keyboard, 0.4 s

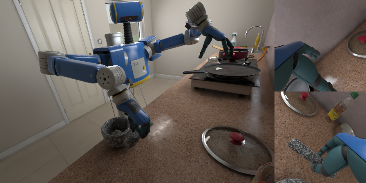R -32 323 346, -13 99 11, 75 17 -64, 11, tips 15 28 124, 17 65 125, 6 44 65. L 356 134 612, 0 100 0, -77 0 64, 96, tips 15 12 123, 21 -106 124, 4 -106 125. Camera 429, -5 41 91, 99 11 0

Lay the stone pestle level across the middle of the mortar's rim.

R> a16 r23 w11 k1 l1 x11 middle 0 1 -1
